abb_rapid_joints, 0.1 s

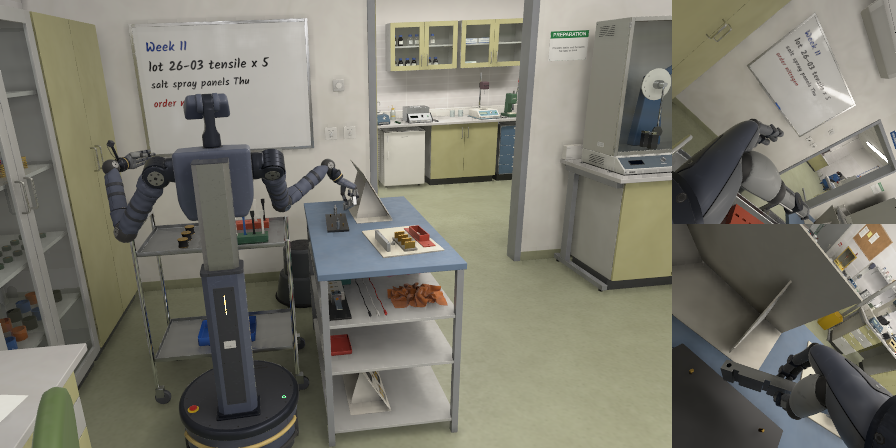R joints 44 4 52 89 -54 -85 21, 457 -614 973, -6 0 -100, 3 -100 -1, 10, tips 13 34 124, 23 58 125, 6 59 126, -10 43 56, -22 41 51. L joints 16 32 32 118 85 -66 67, 509 326 1280, 36 -93 8, -93 -35 4, 96, tips 15 12 123, 21 -106 124, 4 -106 125, -13 -107 122, -28 -104 102. Torso joints 769. Base. Camera -1978 -177 1661, 94 -14 -31, -16 -99 -4
T_ROB_R: MoveAbsJ [44.4,4.1,52.1,89.0,-53.6,-84.6,20.8], vmax, fine, tool0;
T_ROB_R: g_MoveTo 10.3;
T_ROB_R: Set_thumb [13.4,33.6,124.0];
T_ROB_R: Set_index [23.0,58.4,124.7];
T_ROB_R: Set_middle [6.3,59.5,125.7];
T_ROB_R: Set_ring [-10.2,43.1,56.1];
T_ROB_R: Set_little [-21.9,41.5,51.0];
T_ROB_L: MoveAbsJ [15.8,31.5,32.4,117.8,84.6,-65.9,67.2], vmax, fine, tool0;
T_ROB_L: g_MoveTo 96.0;
T_ROB_L: Set_thumb [15.0,12.0,123.1];
T_ROB_L: Set_index [21.1,-105.6,124.2];
T_ROB_L: Set_middle [4.0,-106.2,125.3];
T_ROB_L: Set_ring [-12.6,-106.9,121.5];
T_ROB_L: Set_little [-28.1,-104.4,102.2];
Set_torso [768.6];
Set_base [0.0,0.0,0.0];

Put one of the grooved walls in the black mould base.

T_ROB_R: MoveAbsJ [44.0,0.8,54.3,93.6,-49.8,-81.9,24.6], vmax, fine, tool0;
T_ROB_R: g_MoveTo 0.0;
T_ROB_R: Set_thumb [13.7,58.5,113.3];
T_ROB_R: Set_index [21.0,47.3,120.1];
T_ROB_R: Set_middle [5.2,44.4,117.7];
T_ROB_R: Set_ring [-10.7,42.6,55.6];
T_ROB_R: Set_little [-21.4,41.2,51.6];
T_ROB_L: MoveAbsJ [15.6,31.5,32.7,117.7,84.9,-66.0,67.0], vmax, fine, tool0;
Set_base [0.1,0.0,0.0];
